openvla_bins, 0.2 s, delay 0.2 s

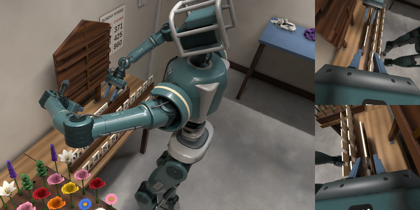R -271 -42 1523, -42 90 2, -87 -41 28, 34. L -365 11 1248, 23 14 96, 87 41 -27, 34. Base. Camera 1212, 13 -72 -68

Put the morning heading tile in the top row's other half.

125 136 128 128 128 128 42 128 128 128 128 128 128 80 128 128 128
